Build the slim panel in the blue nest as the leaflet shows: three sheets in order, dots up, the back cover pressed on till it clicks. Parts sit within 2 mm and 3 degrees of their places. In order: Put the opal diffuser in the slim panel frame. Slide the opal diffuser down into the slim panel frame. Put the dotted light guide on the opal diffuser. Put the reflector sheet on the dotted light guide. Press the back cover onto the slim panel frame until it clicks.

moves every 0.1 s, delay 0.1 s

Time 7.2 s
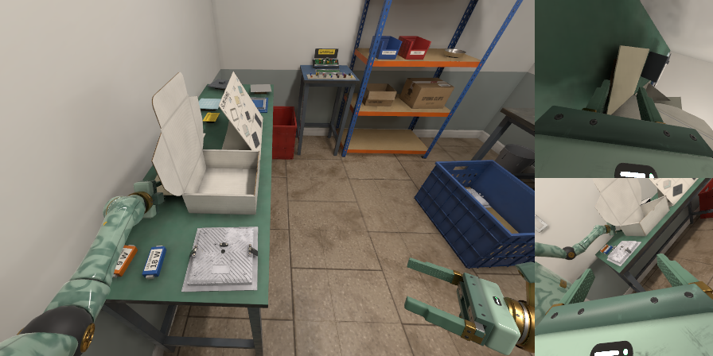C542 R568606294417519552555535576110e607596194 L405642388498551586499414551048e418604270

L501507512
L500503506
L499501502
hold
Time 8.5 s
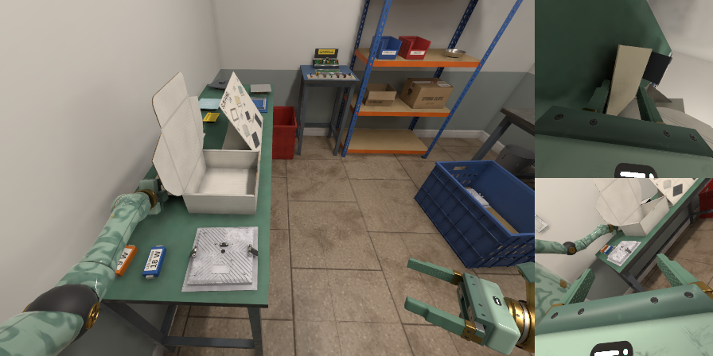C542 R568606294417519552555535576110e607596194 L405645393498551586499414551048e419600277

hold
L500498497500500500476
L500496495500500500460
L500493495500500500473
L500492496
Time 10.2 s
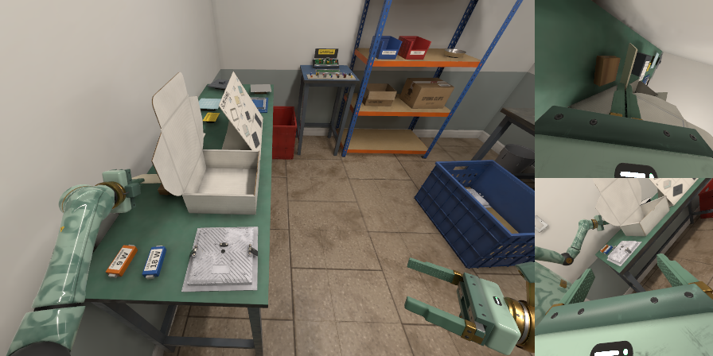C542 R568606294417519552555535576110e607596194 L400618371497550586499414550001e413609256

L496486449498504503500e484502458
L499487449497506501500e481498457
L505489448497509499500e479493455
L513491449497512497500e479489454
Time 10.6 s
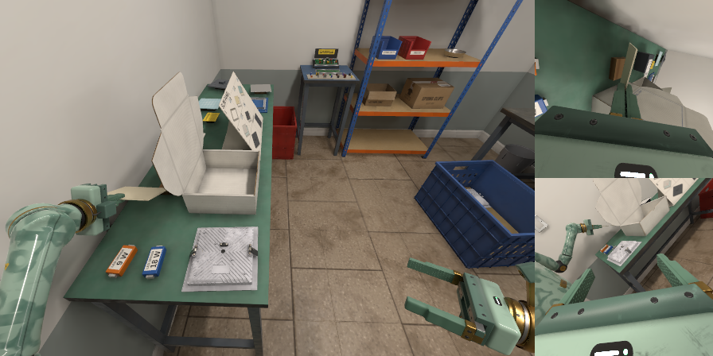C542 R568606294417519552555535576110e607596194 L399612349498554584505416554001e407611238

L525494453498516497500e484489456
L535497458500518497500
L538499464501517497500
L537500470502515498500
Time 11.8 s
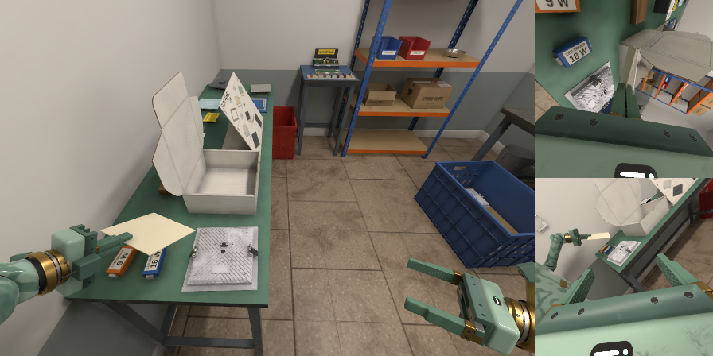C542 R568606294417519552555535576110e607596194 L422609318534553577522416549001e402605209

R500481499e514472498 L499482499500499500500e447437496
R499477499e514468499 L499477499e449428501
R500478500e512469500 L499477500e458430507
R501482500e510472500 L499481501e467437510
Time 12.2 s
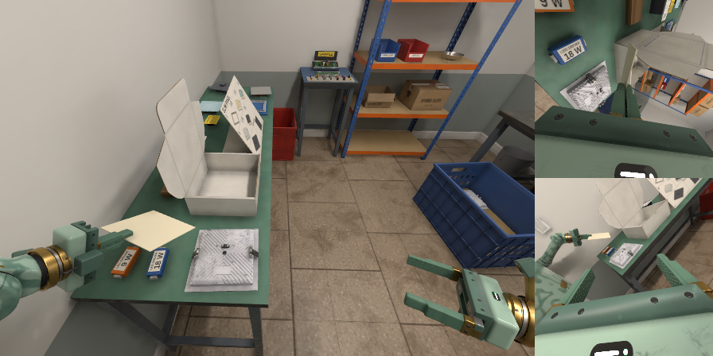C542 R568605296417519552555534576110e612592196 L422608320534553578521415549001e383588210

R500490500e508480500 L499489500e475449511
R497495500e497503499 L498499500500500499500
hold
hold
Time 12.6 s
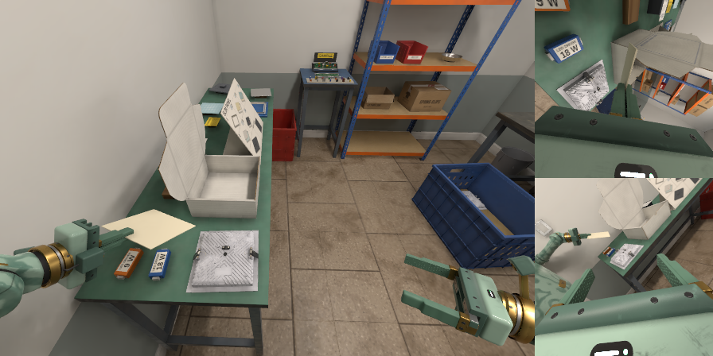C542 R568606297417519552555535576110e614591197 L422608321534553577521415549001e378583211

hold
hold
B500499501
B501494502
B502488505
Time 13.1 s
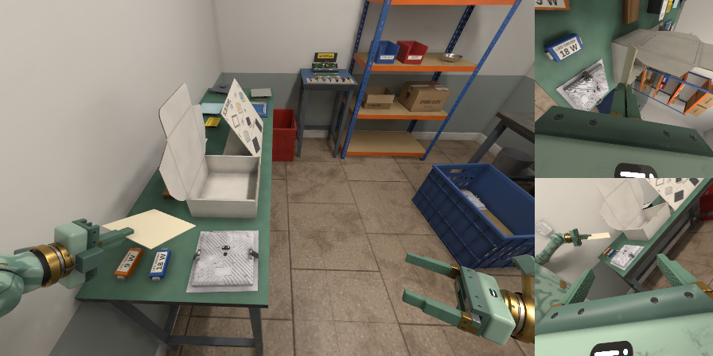C542 R568605297417519552555534576110e613591197 L422608321534553577521415549001e378582211

R502500500 B503481509
B504475512
L501499500 B505469514
B506463517
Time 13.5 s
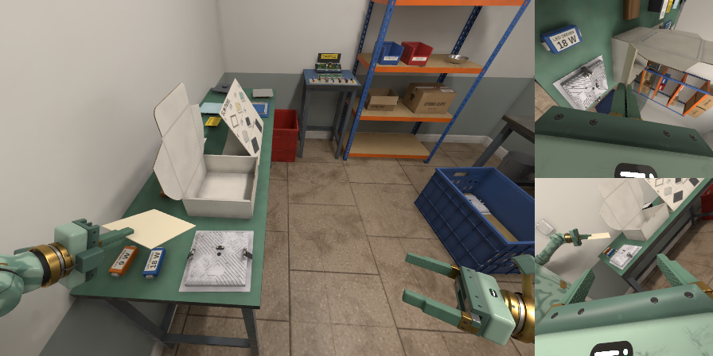C542 R568605297417519552555534576110e612591196 L422608321534553577521415549001e377582212

B508458519
B509453521
B509449523
B509446525
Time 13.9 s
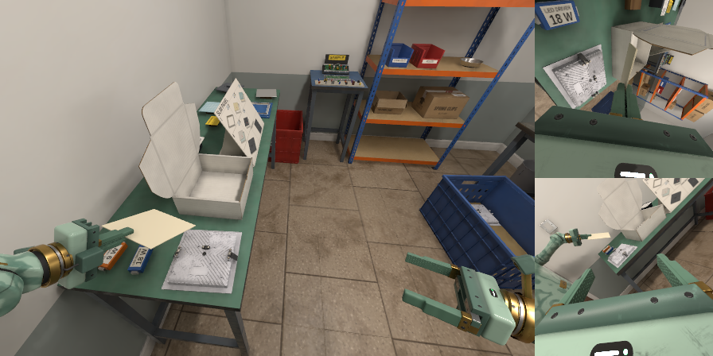C542 R568605297417519552555534576110e611591195 L422608321534553577521415549001e376582212

B510444526
B511442527
B511441528
B511441527
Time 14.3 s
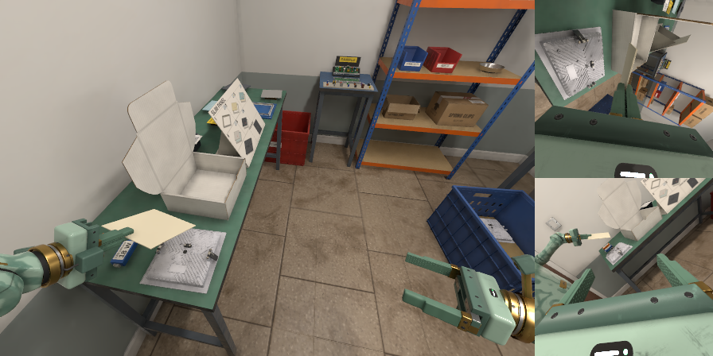C542 R568605297417519552555534576110e610591195 L422608321534553577521415549001e375582212

B511441527
B510442526
B510445525
B510448524
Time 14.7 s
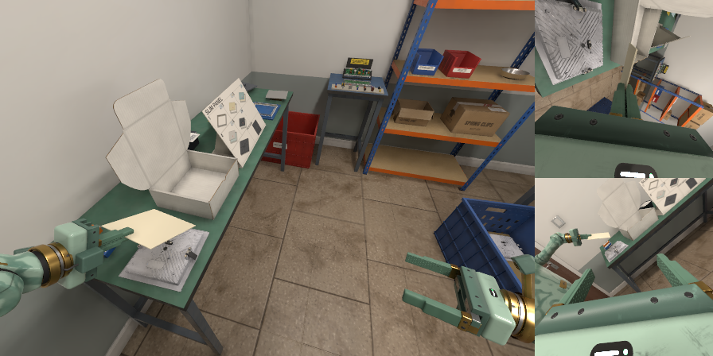C542 R568605297417519552555534576110e610591195 L422608321534553577521415549001e375582212

B509451523
B507456520
B507461518
B506466516
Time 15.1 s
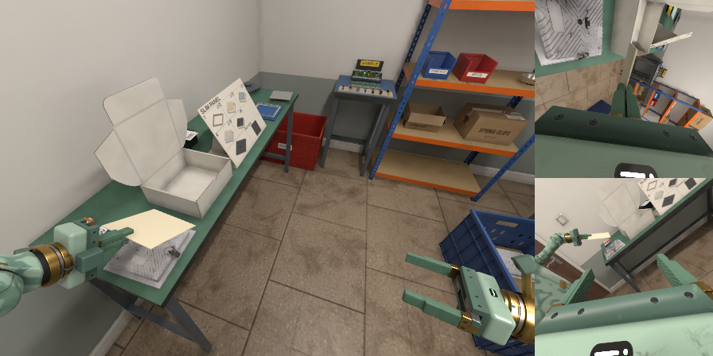C542 R568605297417519552555534576110e611591196 L422608321534553577521415549001e376583212

B505471513
B503478510
B502485507
B502492504
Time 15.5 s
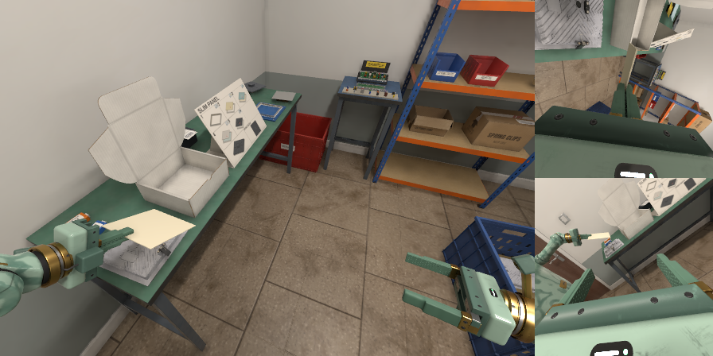C542 R568605297417519552555535576110e612591196 L422608321534553577521415549001e377582211

hold
B501499500
B502498500
B504497501
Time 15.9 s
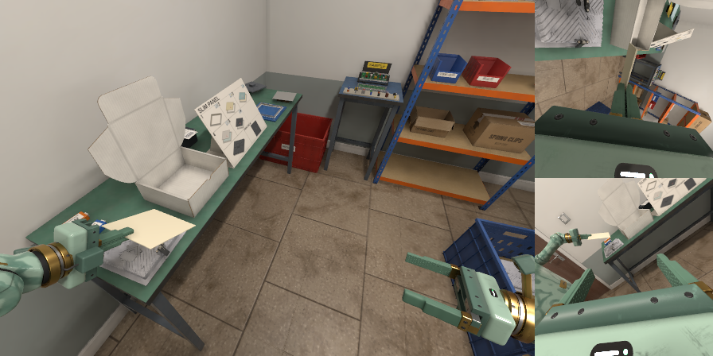C542 R568605297417519552555534576110e614591197 L422608321534553577521415549001e379583211

B505496502
B506495502
B508495502
B509494503
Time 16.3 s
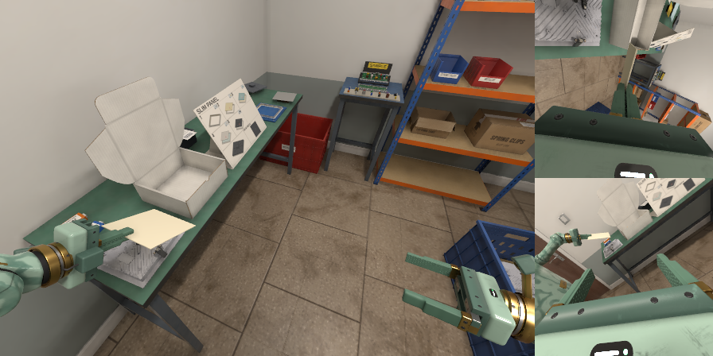C542 R568605297417519552555534576110e613591196 L422608321534553577521415549001e378582211

B510492503
B512491503
B514490504
B515489505
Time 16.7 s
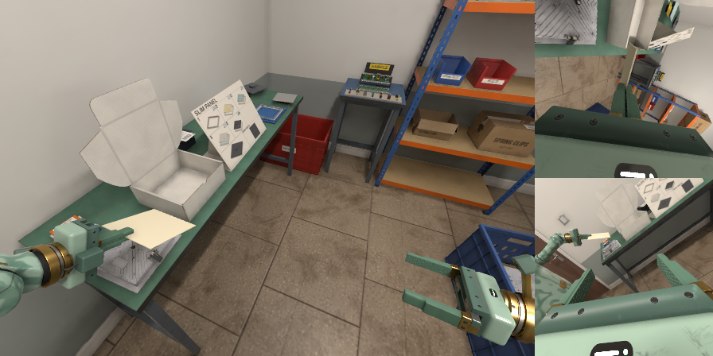C542 R568605297417519552555534576110e613591196 L422608321534553577521415549001e378583211

B516488505
B517487505
B518486505
B519485506
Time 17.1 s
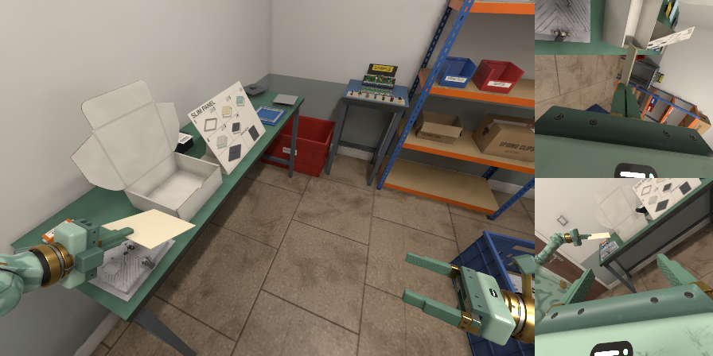C542 R568605297417519552555534576110e613591196 L422608321534553577521415549001e378582211

B521484507
B522483507
B523482507
B524482507
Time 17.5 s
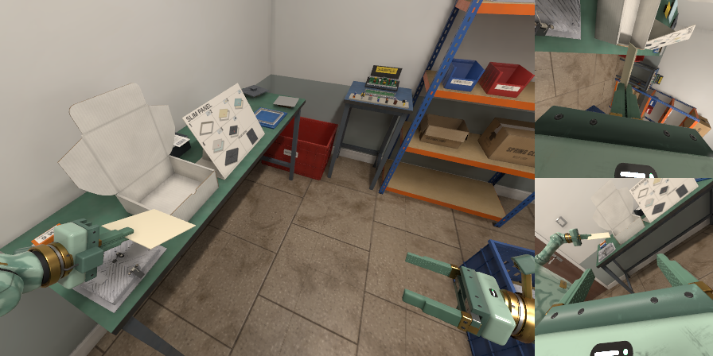C542 R568605297417519552555534576110e612591195 L422608321534553577521415549001e377582210

B525481507
B527480508
B528479509
B528478509
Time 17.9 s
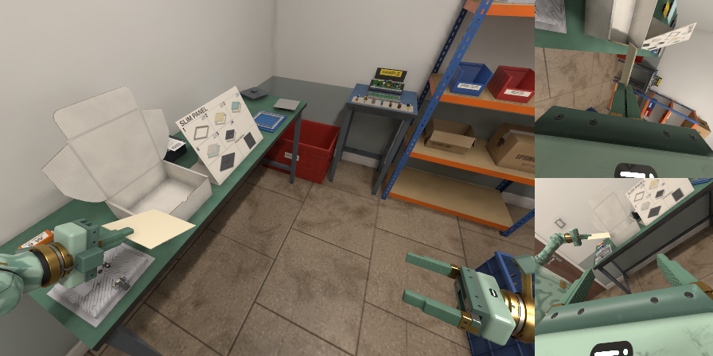C542 R568605297417519552555534576110e612591195 L422608321534553577521415549001e377583210

B529478509
B531477509
B531476509
B532476510
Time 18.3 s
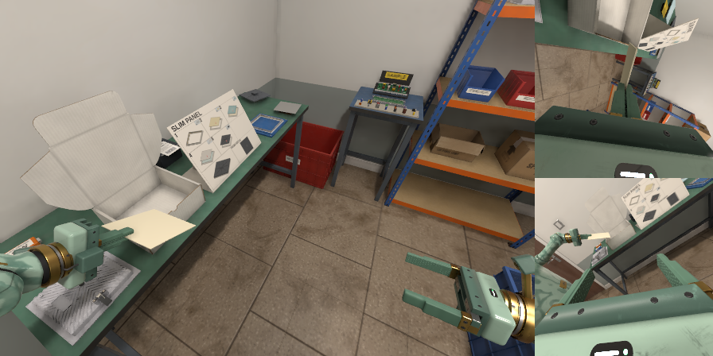C542 R568605297417519552555534576110e612591195 L422608321534553577521415549001e377583210

B533475510
B534474510
B535474510
B536473511
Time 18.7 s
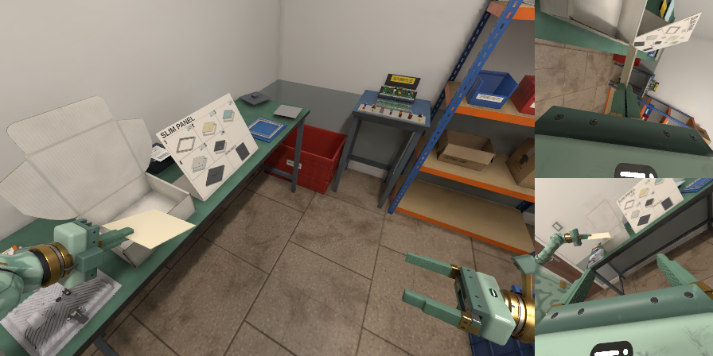C542 R568605297417519552555534576110e612591195 L422608321534553577521415549001e377582210

B536473511
B537472511
B538472511
B538471512
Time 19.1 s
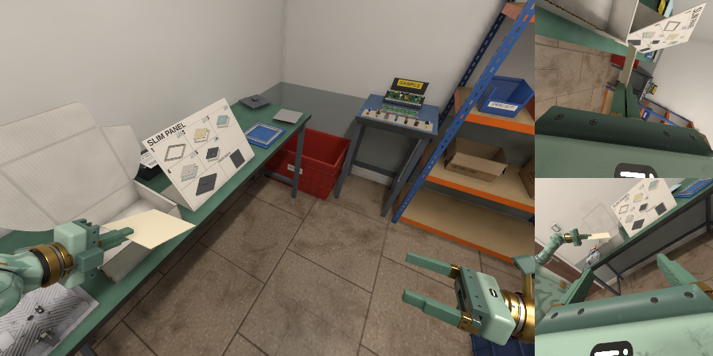C542 R568605297417519552555534576110e612591194 L422608321534553577521415549001e377583210

B538471512
B539471512
B540470512
B540470512
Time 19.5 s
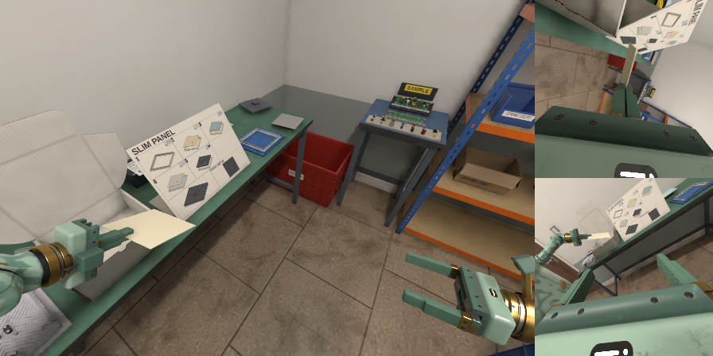C542 R568605297417519552555534576110e612591194 L422608321534553577521415549001e377583210

B540470512
B541469512
B541469512
B541469512
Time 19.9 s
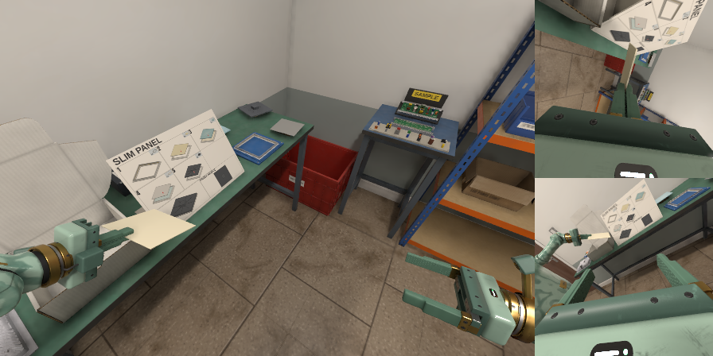C542 R568605297417519552555534576110e612591194 L422608321534553577521415549001e377583210

B542469513
B542469513
B541469512
B541469512
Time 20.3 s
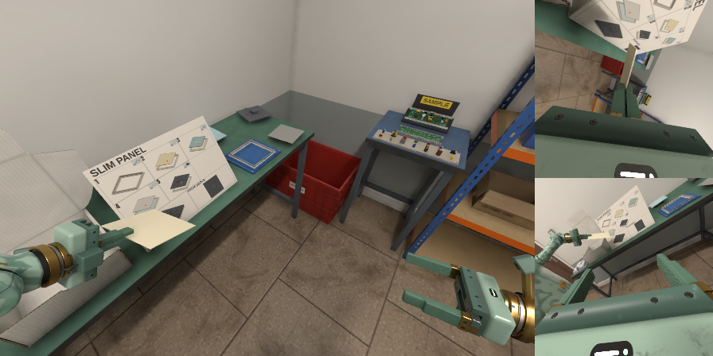C542 R568605297417519552555534576110e612591194 L422608321534553577521415549001e377582210

B542469513
B542469513
B542468513
B541469512
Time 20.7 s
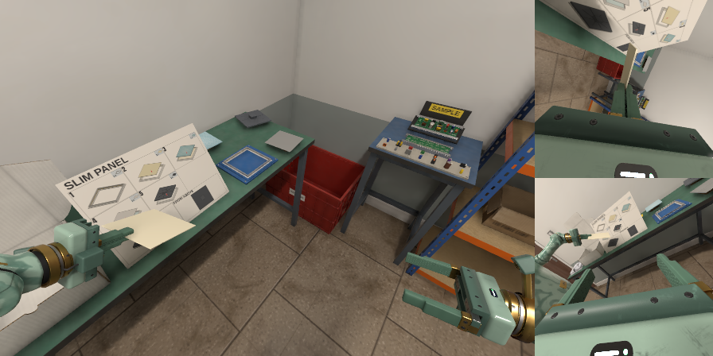C542 R568605297417519552555534576110e612591194 L422608321534553577521415549001e376582209

B541469512
B541469512
B541469513
B541470513
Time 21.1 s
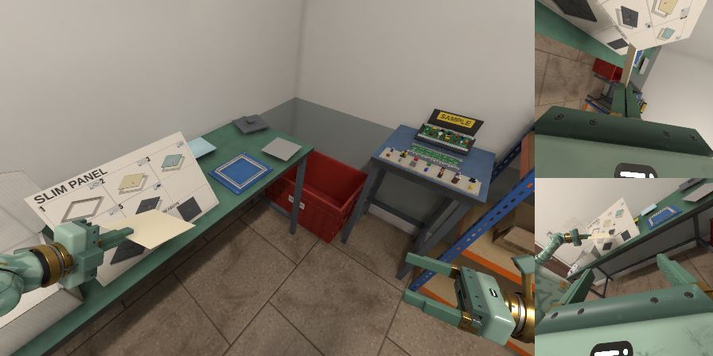C542 R568605297417519552555534576110e612591194 L422608321534553577521415549001e377582210

B540470512
B539470512
B539471512
B539471511
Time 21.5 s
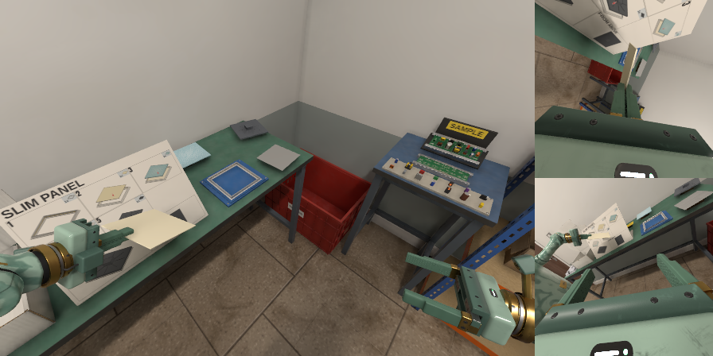C542 R568605297417519552555534576110e612591194 L422608321534553577521415549001e377582210

B538471511
B537472511
B537472511
B537473511
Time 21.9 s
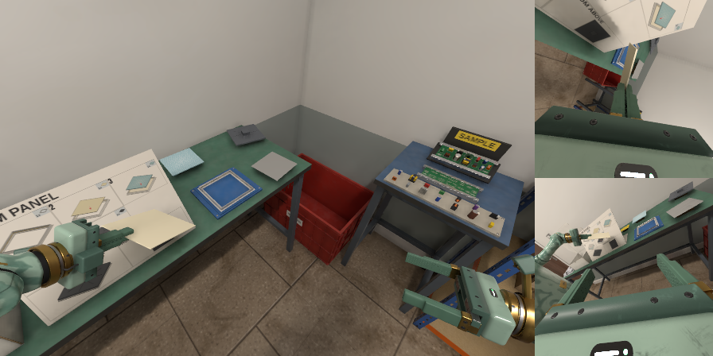C542 R568605297417519552555534576110e612591194 L422608321534553577521415549001e377582210

B536473511
B534474511
B534475510
B533475510
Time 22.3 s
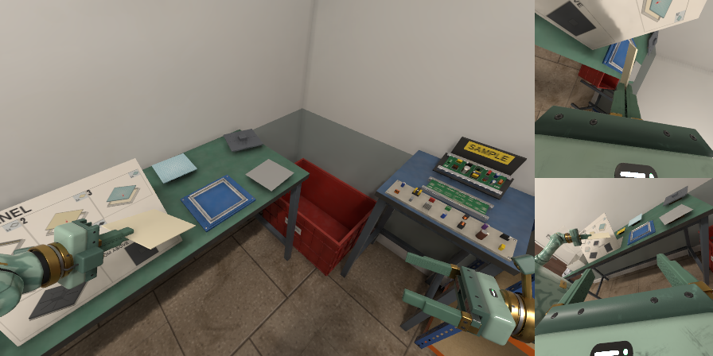C542 R568605297417519552555534576110e612591194 L422608321534553577521415549001e377582210

B532475510
B532476510
B531477509
B529478509
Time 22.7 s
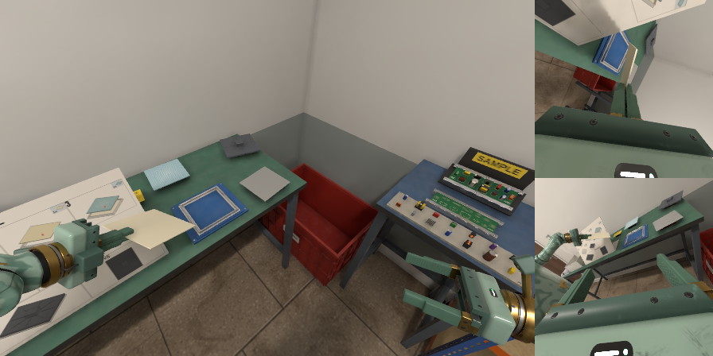C542 R568605297417519552555534576110e612591195 L422608321534553577521415549001e377582210

B528478508
B528479508
B527480508
B525481508
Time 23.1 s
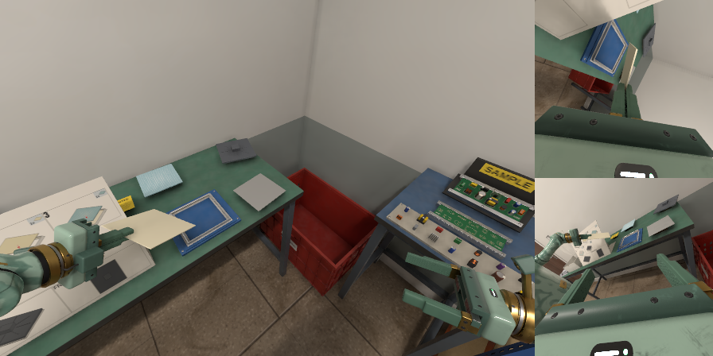C542 R568605297417519552555534576110e612591195 L422608321534553577521415549001e377583210

B524482507
B523482507
B522483507
B521484506
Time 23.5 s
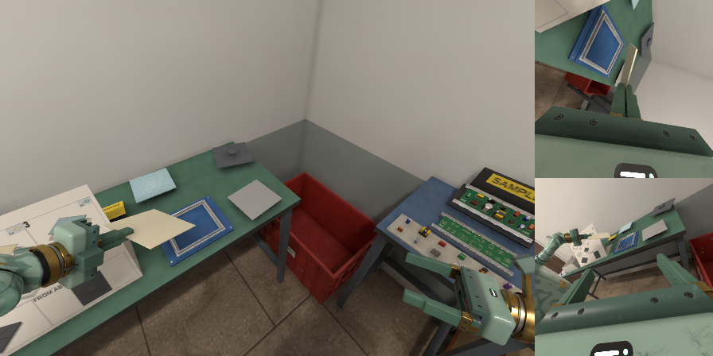C542 R568605297417519552555534576110e612591195 L422608321534553577521415549001e377582210

B520485506
B518486506
B517487505
B516488505
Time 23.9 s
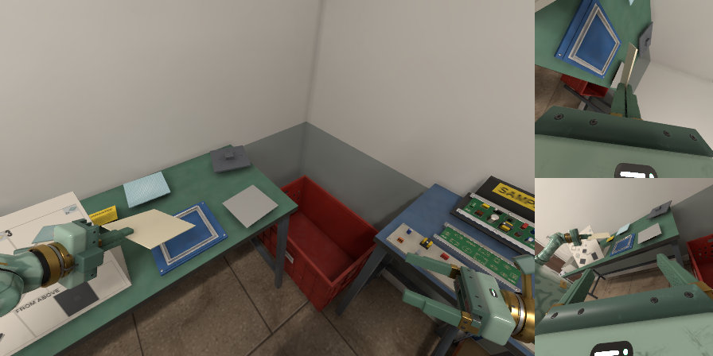C542 R568605297417519552555534576110e613591196 L422608321534553577521415549001e378582210

B515489505
B513490504
B512491503
B511492503
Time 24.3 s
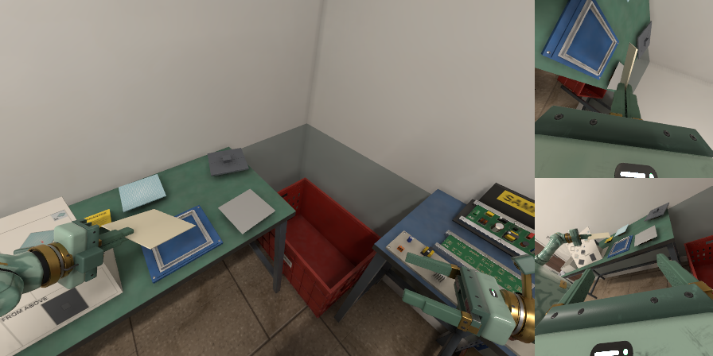C542 R568605297417519552555534576110e613591196 L422608321534553577521415549001e378582211

B509493503
B508494502
B507495502
B505496502
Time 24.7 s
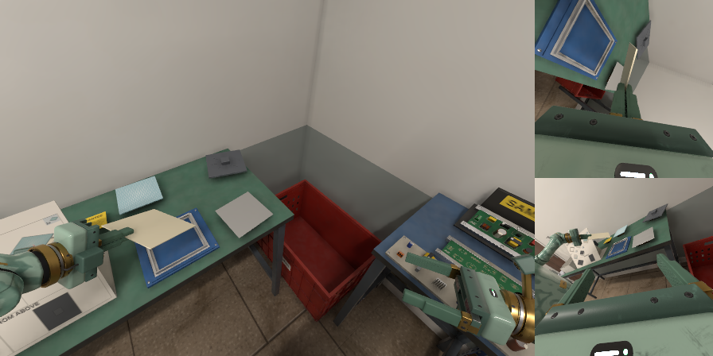C542 R568605297417519552555534576110e613591196 L422608321534553577521415549001e378582211

B503497501
B502498501
hold
hold
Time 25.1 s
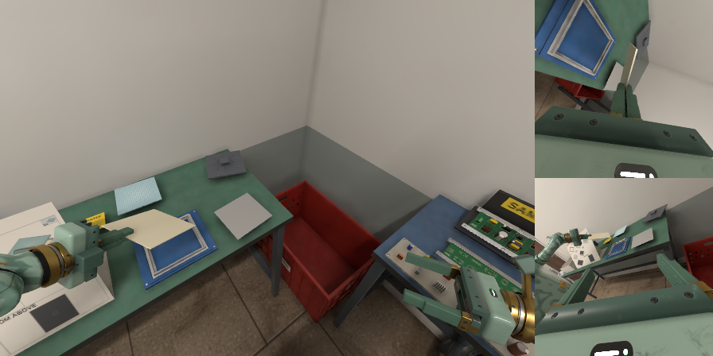C542 R568605297417519552555534576110e613591197 L422608321534553577521415549001e378583211

hold
hold
L501499505500497500500
L501499511500493501500
L502498517501488501500
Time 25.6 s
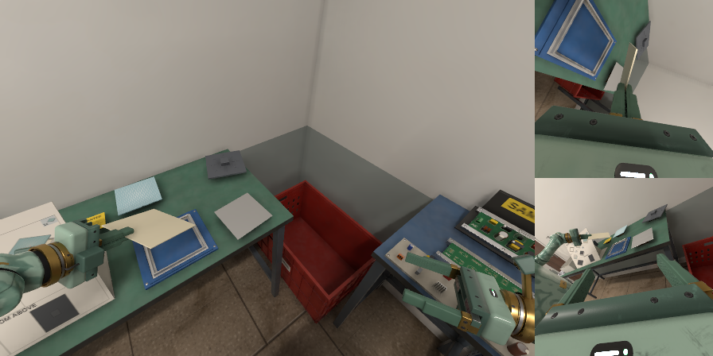C542 R568605297417519552555534576110e613591197 L422608322533553578520415550001e379584212

L503497521501485501500
L504496524501483501500
L503496524500483501500
L503498521500482501500e539534530
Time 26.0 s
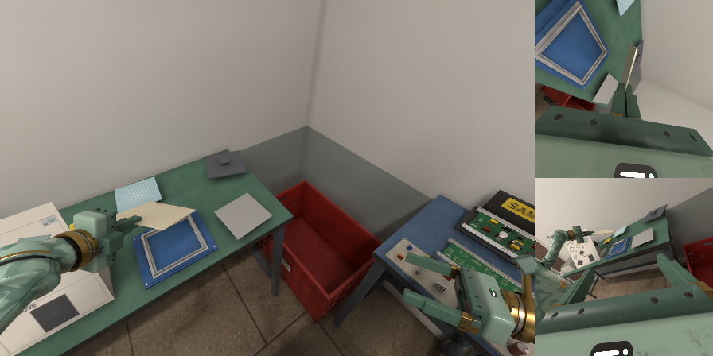C542 R568605297417519552555534576110e613591197 L423608331515553583511415552001e388598221

L503500517500482502500e544531526
L504503512500482502500
L504506508500482501500
L503509502500482501500
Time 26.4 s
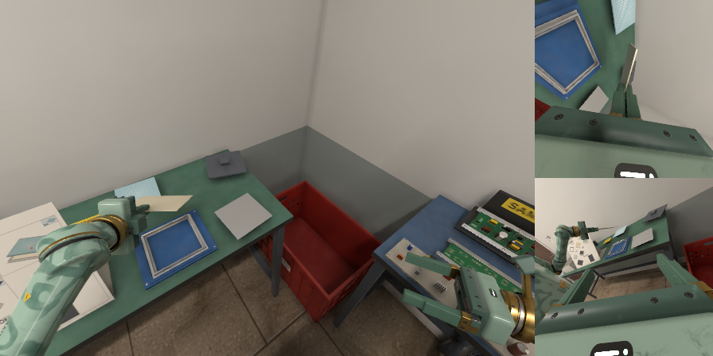C542 R568605297417519552555534576110e613591197 L424608338491553584499416554001e406611233

L502512498500482502500
L502514493500482502500
L503516489500483501500
L503517488500483501500
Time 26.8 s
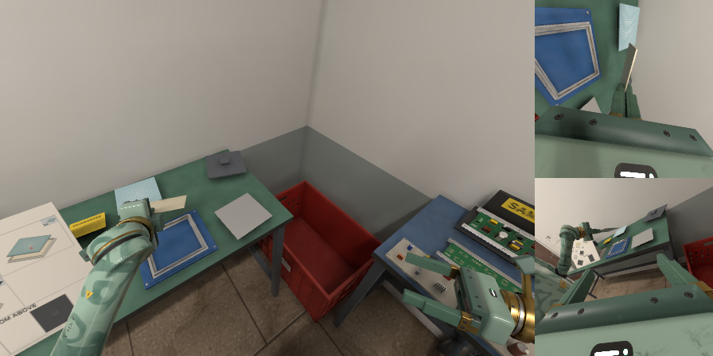C542 R568606297417519552555534576110e613591197 L425613338468553578486415551001e423617235

L502516488499484502500
L501512491499488501500
L501508494500492500500
L500504496500495500500
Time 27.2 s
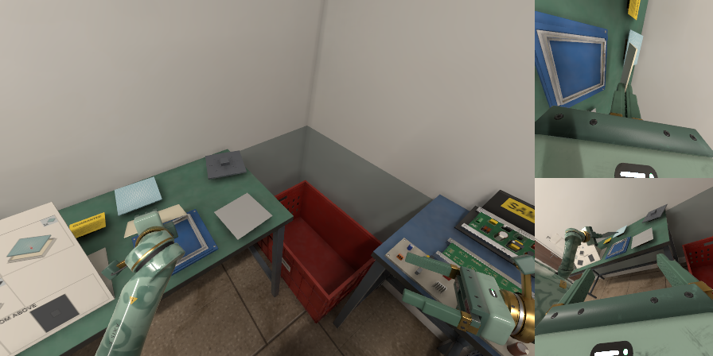C542 R568606297417519552555534576110e613591197 L426619334450553569476415548001e435619233

L500502498
hold
hold
hold
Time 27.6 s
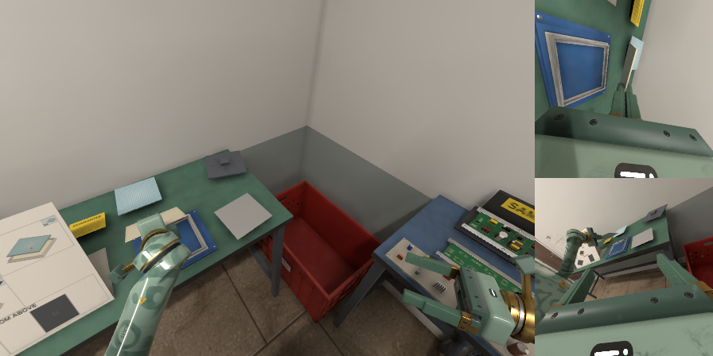C542 R568606297417519552555534576110e613591197 L426621333447553566474415547001e437619233

L501509501
L503519502500501500500
L504529503
L504535504500502500500
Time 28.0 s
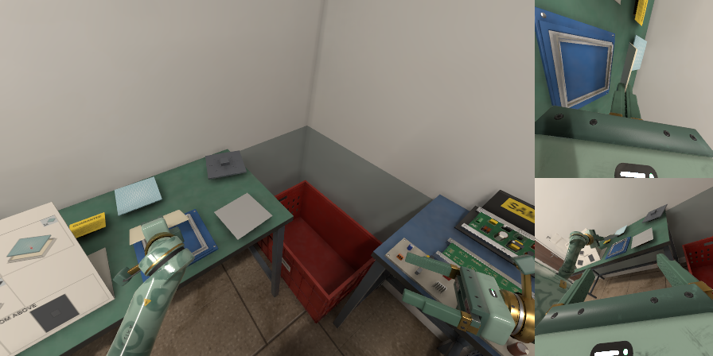C542 R568606297417519552555534576110e613591197 L427626333448553567475415547001e437619232

L503532504
L501524503
L501514503
L501506504
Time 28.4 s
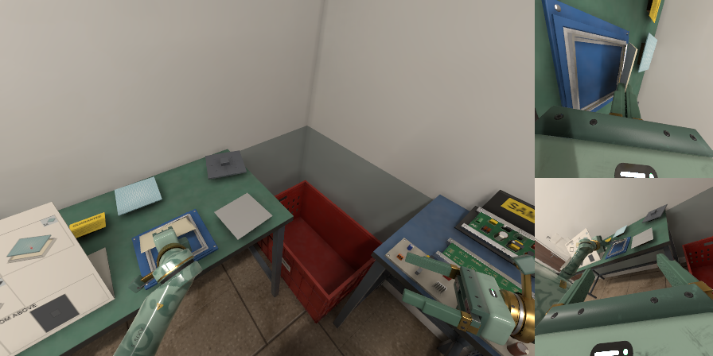C542 R568605297417519552555534576110e613591197 L428639335449553567475416547001e434619231

L502501505
L502500507
L501500506
L499501504501500498500
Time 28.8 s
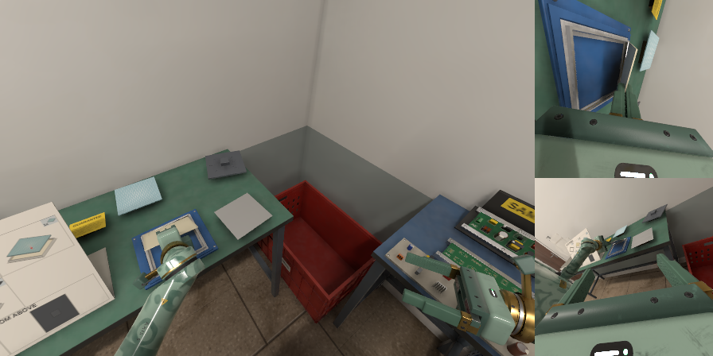C542 R568606297417519552555534576110e613591197 L429640338449553567475416548001e434619233

L498503501502500497500
L497505500503500496500
L497505500502500497500
L497504500502500498529
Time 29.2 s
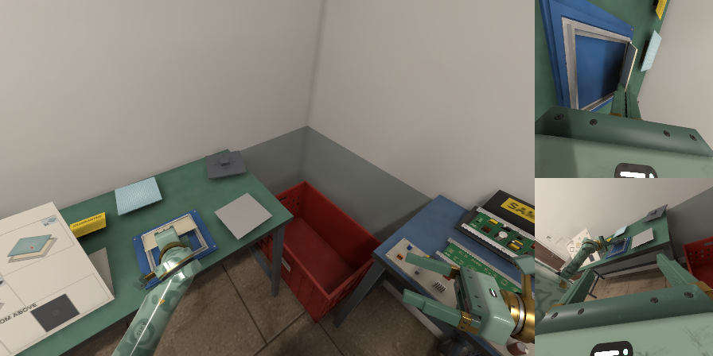C542 R568605297417519552555534576110e613591197 L428642338451554569471416545001e433619233

L498503500
hold
L500500500500500500500
L500500499499500499500
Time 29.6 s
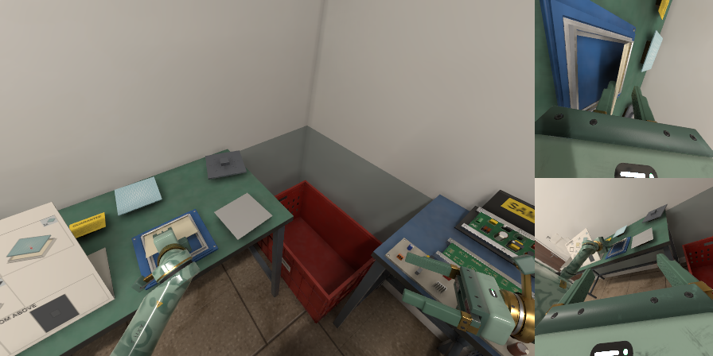C542 R568605297417519552555534576110e613591197 L427642338452553570470415544030e432619232

L501505497496500497500
L501510495493500495500
L502514494491500494500
L504516494490501493500
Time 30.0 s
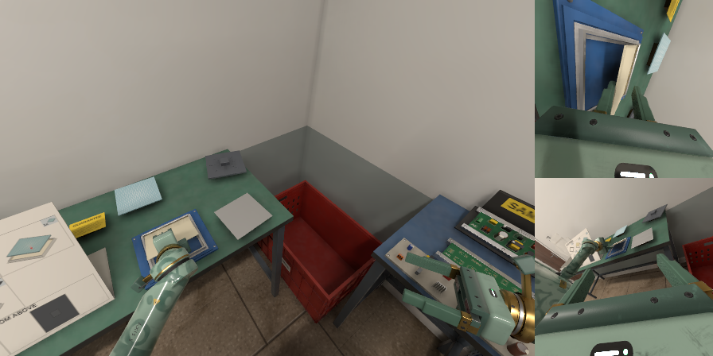C542 R568605297417519552555534576110e613591197 L427645336455561565466420550030e433619232

L504516494492501494500
L504513495494500496500
L504507495496499498500
L503502495
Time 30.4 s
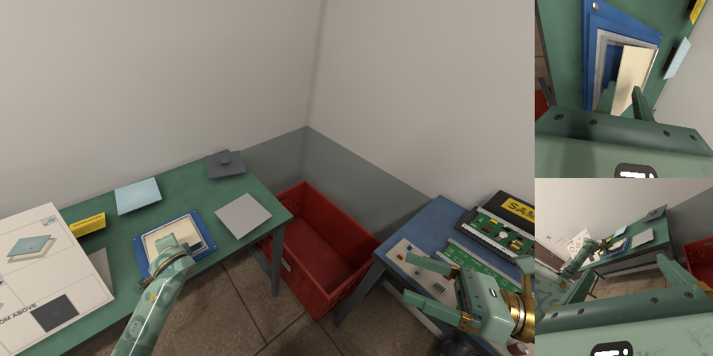C542 R568605297417519552555534576110e613591197 L429652334460570559460429558030e435619233

L503500494
L504499494e497500495
L504500494e497500495
L504500493e501501494
